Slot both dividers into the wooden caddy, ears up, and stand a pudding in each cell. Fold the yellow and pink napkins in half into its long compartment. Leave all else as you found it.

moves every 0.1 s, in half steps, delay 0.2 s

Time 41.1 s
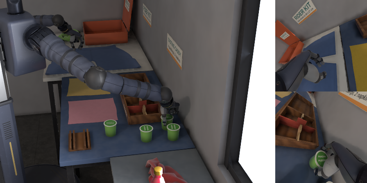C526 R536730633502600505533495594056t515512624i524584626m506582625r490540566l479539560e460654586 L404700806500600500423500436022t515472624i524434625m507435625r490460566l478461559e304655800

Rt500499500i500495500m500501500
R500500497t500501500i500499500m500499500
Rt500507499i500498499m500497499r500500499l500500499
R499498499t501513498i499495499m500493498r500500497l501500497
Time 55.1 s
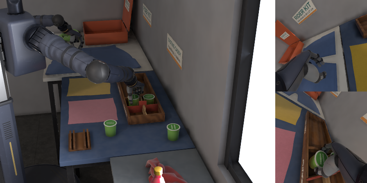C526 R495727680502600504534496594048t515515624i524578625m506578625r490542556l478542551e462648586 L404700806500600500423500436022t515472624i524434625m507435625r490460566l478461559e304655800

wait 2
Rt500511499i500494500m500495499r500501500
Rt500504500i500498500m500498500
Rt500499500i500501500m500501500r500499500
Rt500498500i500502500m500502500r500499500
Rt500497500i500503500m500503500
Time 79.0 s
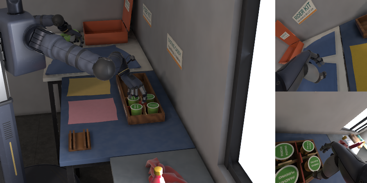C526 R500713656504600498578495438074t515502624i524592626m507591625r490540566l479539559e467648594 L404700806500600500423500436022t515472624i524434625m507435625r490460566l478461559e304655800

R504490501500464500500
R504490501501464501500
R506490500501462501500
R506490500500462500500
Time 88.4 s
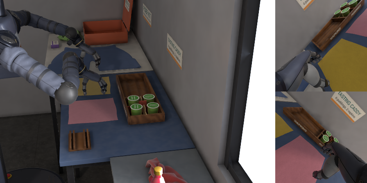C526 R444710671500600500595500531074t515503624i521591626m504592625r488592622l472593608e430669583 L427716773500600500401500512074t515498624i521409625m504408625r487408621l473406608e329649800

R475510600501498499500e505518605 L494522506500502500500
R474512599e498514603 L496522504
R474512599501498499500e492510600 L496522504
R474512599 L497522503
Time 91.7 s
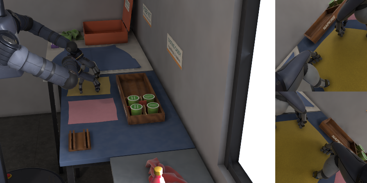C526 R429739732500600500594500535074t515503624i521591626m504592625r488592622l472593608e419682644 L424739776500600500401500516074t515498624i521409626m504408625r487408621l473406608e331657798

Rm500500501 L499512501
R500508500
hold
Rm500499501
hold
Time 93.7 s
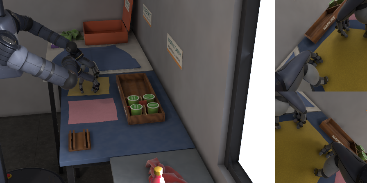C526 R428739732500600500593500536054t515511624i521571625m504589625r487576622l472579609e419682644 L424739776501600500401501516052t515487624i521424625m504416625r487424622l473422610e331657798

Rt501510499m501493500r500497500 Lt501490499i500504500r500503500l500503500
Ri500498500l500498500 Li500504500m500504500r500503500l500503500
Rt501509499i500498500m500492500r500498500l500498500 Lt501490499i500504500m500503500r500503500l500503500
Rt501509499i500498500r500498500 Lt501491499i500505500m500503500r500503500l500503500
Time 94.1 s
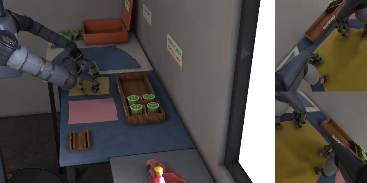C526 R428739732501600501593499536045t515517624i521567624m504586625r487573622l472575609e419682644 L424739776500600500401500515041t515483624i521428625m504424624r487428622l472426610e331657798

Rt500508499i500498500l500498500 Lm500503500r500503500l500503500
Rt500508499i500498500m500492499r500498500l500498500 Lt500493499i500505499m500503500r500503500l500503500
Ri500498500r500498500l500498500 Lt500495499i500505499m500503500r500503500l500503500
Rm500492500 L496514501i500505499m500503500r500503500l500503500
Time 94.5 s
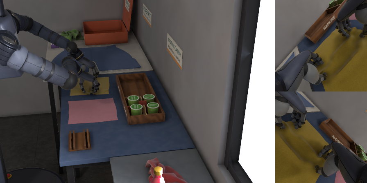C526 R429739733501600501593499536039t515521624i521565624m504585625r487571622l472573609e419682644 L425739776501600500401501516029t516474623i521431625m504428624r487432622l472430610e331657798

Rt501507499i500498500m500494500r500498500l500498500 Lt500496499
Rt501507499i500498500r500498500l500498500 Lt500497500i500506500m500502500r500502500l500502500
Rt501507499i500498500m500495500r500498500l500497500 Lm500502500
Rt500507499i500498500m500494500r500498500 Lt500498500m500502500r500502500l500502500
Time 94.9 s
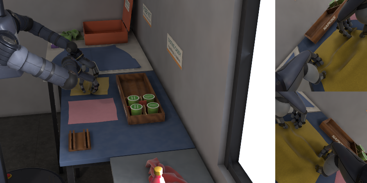C526 R428739733501600501593499536033t515523623i521563624m504580625r487569622l472571609e419682644 L425739776502600500401502516023t516469622i521433624m504431624r487435622l472433610e331657798

Lt500498500i500507499m500503500r500502500l500502500
Rt500506500i500498500m500494500r500498500l501498500 Lt500497500r500502500l500502500
Rt500504500m500494500r500498500 L493514501i499507499m500502500r500502500l500502500
Rt500504500i500498500m500494500r500498500l500498500 Lt499500500m500502500r500503500l500503500
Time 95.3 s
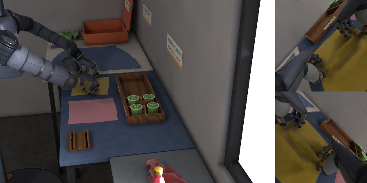C526 R429739733501600501593499536026t516529623i521560624m504578625r487566622l472568609e419682644 L425739776502600500401502516018t516467622i521434625m504433624r487437622l472435610e331657798

Rt500504499i500497499m500493499r500498500l500498500 Lt499502500
Rt500505499m500492500r500498500l500498500 Lt500504501i500506499r500502500
Rr500498500l500498500 Lt500504501i500505499
R501512499i500499500 Lt500504501
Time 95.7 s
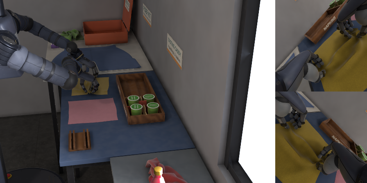C526 R429739733501600501593499536023t516530623i521558624m504577625r487564622l472566609e419682644 L425739776502600500401502516016t515466622i521434625m504436624r487440622l472438610e331657798

Rt500502499i500498500m500494499r500498500l500498500 L491516503i500504500m500499501l501501500
Rt500501500 Lt500502501
Ri500499500m500495500
Rt500499500 Lr500501500
Rt499498501i500501501r500499500l500499500 Li500505499m500501500l500501500
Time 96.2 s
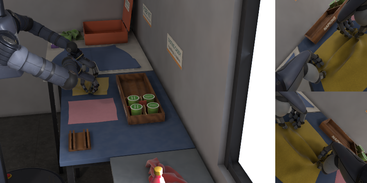C526 R429739733502600501593498536015t516535622i521555624m504574625r487561622l472563609e419682644 L425739776502600500401502516021t515471624i521435626m504435625r488441622l473440610e331657798

Rt499496501 L493516501r500501500
Rt499496501i500501501 Lr500501500
hold
Rt499496501i500502500
Rt500496501
Rt500497501 Lt500499500i500505499m500501500
R497508497t500503500i500497500m500494500 L491512503t501493498i500508498m500502499
R497504497t501510497i500493498m500492499 L491508503t501485496i500512497m500504499
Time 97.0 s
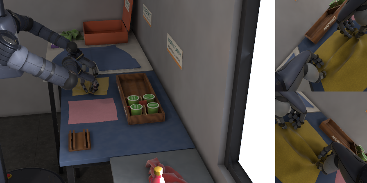C526 R429739733502600501593498536018t516533623i521557624m504574625r487560622l472562609e419682644 L425739776502600500401502515021t515471624i521435626m504436625r488443621l473441610e331657798

Rt501515495i499491497m500490498 L493506501t502480493i499516495m500505498l500501500
R496504499t501513495i499492497m500491498r500498500l500498500 Lt501486495m500504499r500501500
Rm500494499 Lt501491497i500508498m500504499r500502500l500502500
Rt501510497i500492498m500496500r500498500l500498500
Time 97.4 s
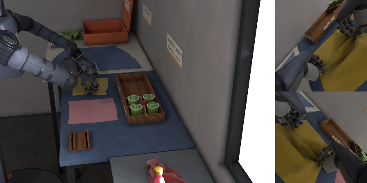C526 R429739733501600501593499536005t516540621i521553624m504567624r487560622l472561609e419682643 L425739776501600500401501515000t516458620i521444624m504441624r488443621l473441610e331657798

Rr500498500l500498500 Lt501491497i500509498m500502500r500502500l500502500
Rt501511496i500491497m500498500r500497500l500498500 Lt501490497i499510497m500503500r500503500l500503500
Rt501512496i499489497m500497500r500497500l500497500 Lt501490496
Ri499489496r500497500 Lt501488495i499511496m500503499r500503500l500502500
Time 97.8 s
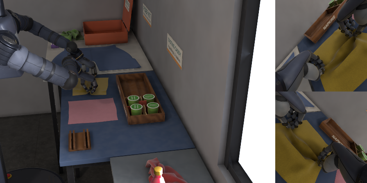C526 R429739732500600501593499536002t516541621i521553625m504562624r487557622l472559609e419682643 L424739776500600500401500515000t516457621i521444625m504444623r488445622l473443610e331657798

Rt502512496m500498500l500498500 Li499512496m500503499l500502500
Rt502514494i499488495m500497499r500497500l500497500
Rt502514495 Lr500501500
Lt501487495m500503499l500501500
Ri497488496 Li499512495r500501500
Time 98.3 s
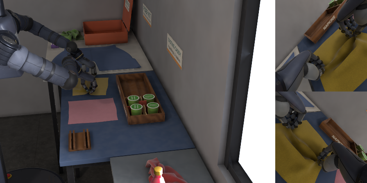C526 R429739732500600501593499536000t516542622i522552625m504560624r487553622l472555609e419682643 L424739776500600500401500516000t516457621i521445625m504446623r488449622l472447610e331657798

Ri497487495m500498499r500499500l501499500
R501498499t502514494m500497499 L500500500
R503490497i499486495r500499500 L500492500i500513495
R501482499l500499500 L501482501l500501500
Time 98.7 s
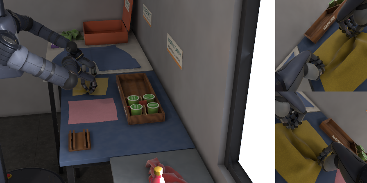C526 R429739733500600501593499536000t515542622i521553626m504559623r487552622l472554609e419682643 L424739776500600500401500516000t516457622i521445625m504447624r487450622l472448610e331657798

R500474500m500498500r500499500 L500474500
R500470500t503515494i498486494m500498500l500499500 L500472500t501486494r500501500
R501472499r500499500 L500472500
R501476501l500499500 L500476500
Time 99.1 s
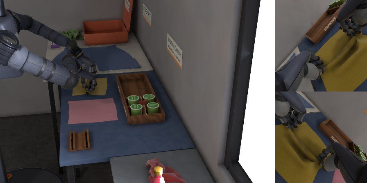C526 R429735732500600500593500536000t514542622i522552626m504557623r487550622l473552609e420681643 L424736776500600500401500516000t516457622i522445625m504447624r488450622l472448610e330655799

R501482501t504515494i499485494m500498499r500499500 L501482499
R500490500i500485494 L501488499
hold
hold
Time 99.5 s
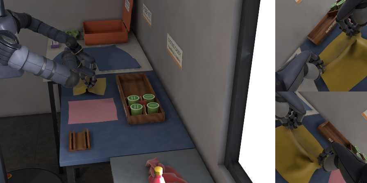C526 R429730733500600500593500536000t513543622i519552626m504556623r487549622l472551609e421679643 L424730776500600500401500516000t516457622i522445625m504447624r488451622l472449610e329653799

Rt504514494m500499500
Lt502487495
Rt505511496m500497500r500499500l500499500
Lm501503499
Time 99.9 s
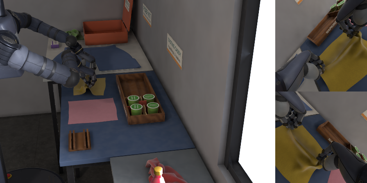C526 R429730732500600500593500536000t512547620i524549625m504556623r487549622l472551609e422679643 L425730776500600500401500516000t516457622i522445625m504447624r488451622l472449610e329653800

Rl500499500
Rt504509496i497489495r500499500l500499500
Rm500495498 Lt502486494
R500496500 L500496500
R500484500i495493496 L500486500
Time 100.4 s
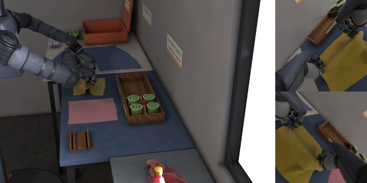C526 R429730733500600500593500535000t513551620i524546624m504557625r487548622l472550610e422679643 L425730776500600500401500516000t516456622i523445626m504447624r488451622l472449610e329653800

R500468497e511484500 L500470503i497513495
R500448497i496492496e517474500 L499450501
R501432499i498490495e521466504 L500434500i498514495
R503426497e528450506 L501428499t502486494m500504499r500501500l500501500
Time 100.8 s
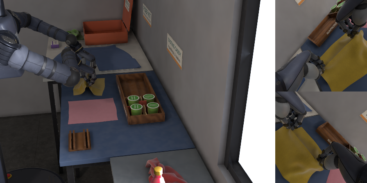C526 R429726733500600501593500535000t512551620i522546624m503556624r487547622l472549610e423678644 L425727776500600500401500516000t516456622i522445626m504447624r488451622l472449610e328651800

R509432492i499489495e533444499 L509430494
R527446479500498500500e538442479 L524440482
R548462464e539456459 L541458468499498499500t502485494i498514495
R568482450500496500500e533478439 L561480451m500504498
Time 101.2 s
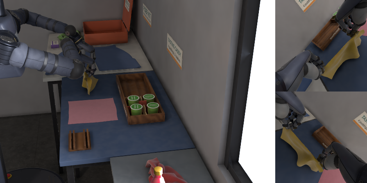C526 R430711732501600501593499535000t511551620i520546624m503556625r487547622l472549609e428668644 L425712776500600500401500516000t515457622i522445626m504447624r487451622l472449610e326646801

R580498441500494500500e529490427 L574496441501496499500i499515494
R583504438501494499500e525490422 L577502438500494497500t502484493r500501500l500501500
R583504438501496499500 L577504438500494497500
R583506441500496497500 L577504441500496497500
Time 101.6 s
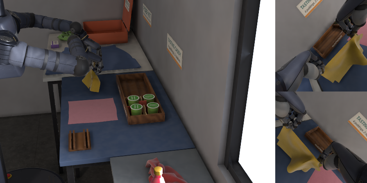C526 R443706722501600501592499538000t510551620i519546624m503556625r487547622l472549609e436661633 L438706766501600500401501514000t515457623i521445626m504447624r488452622l472450610e339654799

R584510448500496497500 L578508448500496497500
R582514461501496499500 L577514464501496496500
R577520475501498496500 L572520479500498494500
R571526489503498494500e500502492 L567524493499500493500
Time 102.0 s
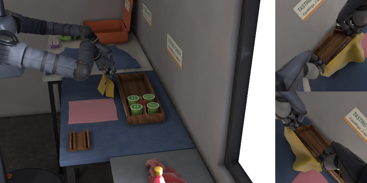C526 R462707710503600501591497541000t510551620i519546624m503556625r487547622l472549609e439659618 L455708753503600499401503510000t516457623i523446626m504447624r488453622l472451610e358663792

R568530501503500494500e499502504 L564528505500500492500
R566532505503500494500 L564530510501500493500
R562534509503500492500 L559532512500500494500
R558534508 L554530512499500493500
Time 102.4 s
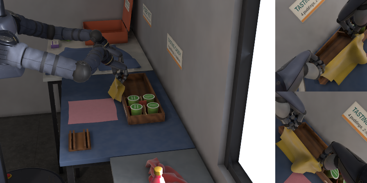C526 R478712708505600503591494542000t510550620i519546624m503556625r487547622l472549609e439660616 L471713751507600499401507509000t516457623i523446626m504447624r488453622l472451610e369668784

R549532507503500494500 L547530510500500492500e527506476
R545532506503500494500 L542528509501500493500
R542534506503500494500 L540530509500500494500
R541534505503500494500 L540532509500500494500
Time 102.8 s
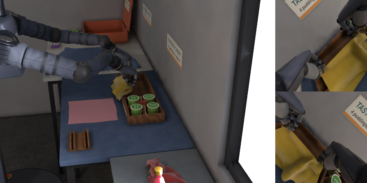C526 R491719710509599504590490542000t510550620i519546624m503556625r487547622l472549609e438662621 L484720753511599498401511509000t516457623i523446626m504447624r488453622l472451610e377670778

R540532506503500494500 L538530510500500494500
R535528505501500496500 L534524509500500494500
R530526504501500496500 L530520507
R527524504501500496500 L528518506500500497500
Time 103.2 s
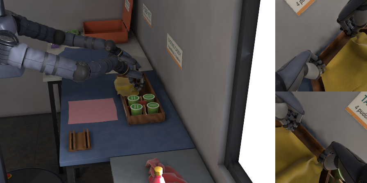C526 R499725711512599506590487542000t510550620i519546624m503556625r487547622l472549609e436665628 L492726754514599498401514509000t516457623i523446626m504447624r488453622l472451610e384671771

R527522504 L527518504500500497500
R525518503500500497500 L524516504
R518514502 L518512504500498497500
R508508500 L508506503
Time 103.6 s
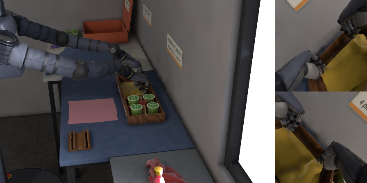C526 R507731713514599507589484542000t510550620i519546624m503556625r487547622l472549609e433666635 L499731756516599498402516509000t516457623i523446626m504447624r488453622l472451610e390672764

L501500501501500499500
hold
L500500500
hold
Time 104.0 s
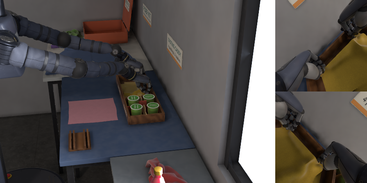C526 R509733713515599507589483542000t510550620i519546624m503556625r487547622l472549609e432666639 L502733756517598498402518509000t516457623i523446626m504447624r488453622l472451610e392671761

Rt507508497i500490496m501496498 Lt501485494i497513495
Rt506499500i500498499m501500499r500506500l499505500 Lt500494497i498506497m500499499r500494501l499495500
Rt505486503i501511501m500506500r500512500l499515501 Lt500507500i498495499m500491500r500487501l499488501
Rt504479504i501518502m500508500r500515501l500515500 Lt500514502i499489499m500488501r500485501l500482501
Ri501520502m500507501r501509500l501511500 Lt500516503i499489500m500490502r500491499l501487500
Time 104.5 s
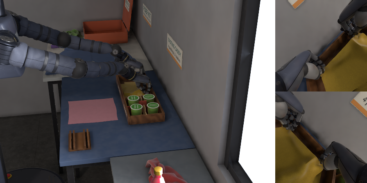C526 R509733713515599507589483542000t511550620i520544623m504557625r487549622l472550609e432666639 L502733756518598498402518509000t515457622i522445626m504447624r487451622l472450610e392671761

Rt505485504r500508500l501506499 Lt499510502i500493500m500495501r500493499
Lt500503500l501498499
Ri500502500
R500496500 L499496499
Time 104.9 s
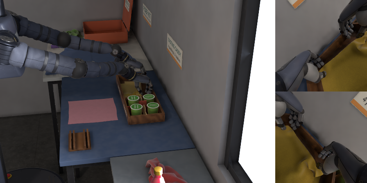C526 R509733713515599507589483542019t514530624i521563625m504565625r488563622l472566610e432666639 L502733756517598498402518509022t515472625i521435625m504435626r487437622l472433610e392671761

R500488500 L499486499
R500476500 L500476500
R497464500 L500466500
R493458499e519478473 L494458500
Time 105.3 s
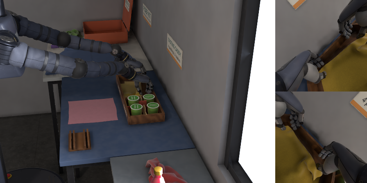C526 R509732713515599507589483542022t515528625i521565625m504565626r487566622l472568609e432665638 L502732756517598498402518509022t515472624i521434625m504435626r487434622l473432609e392671761

R487454496500500503500 L487452498500500503500
R484454496499500504500 L482454498501500507500
R484464496499500504500 L483464497
R489476497 L489478497500500503500
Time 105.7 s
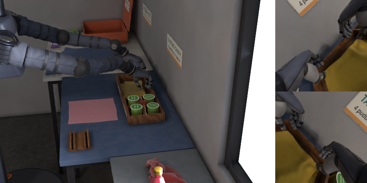C526 R508723713515599507589483542022t515528625i521565625m504565626r487566622l472568609e436661633 L500722756517599498402517509022t515472624i521434625m504435626r487434622l473432609e390669766

R494490500500500503500 L494490500
hold
hold
hold
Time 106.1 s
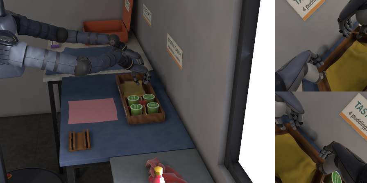C526 R505717712513599506590486542022t515528625i521565625m504565626r487566622l472568609e437659629 L498717756514599499401514509022t515472624i521434625m504435626r487434622l473432609e388667769

R492500491t500495500i500505500m500505500r500505500l500505500 L492500491t500506500i500494500m500494500r500494500l500494500
R479500481499500501500t500486500i500514500m500514500r500513500l500514500 L480500480501500501500t500515500i500486500m500486500r500489500l500486500e489500514
R462500464t500479500i500521500m500517500r500520500l499521500 L464500466501500504500t500522500i500479500m500480500r500483501l499479499e477502522
R447500451497500503500t500479500i500520500m500520500r500517500l501517499 L447498451t500520500i500481500m500484500r500485501l500481498e469508528
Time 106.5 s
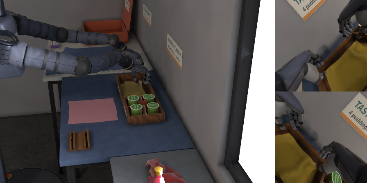C526 R505717712512599506590486542024t515527625i521566625m504566626r487567622l472569609e438659628 L497717755514599499401514509025t515473624i521433625m504433626r487433622l472431609e388667770

R434500441497500506500r500513499 L433500440500500506500m500487500r500486500
R426500436497500506500l501504498e499502414 L427500434r500491499
R424500431497500506500e495500412 L427500431500502506500
R424502431497500506500e491502419 L424502431501502507500
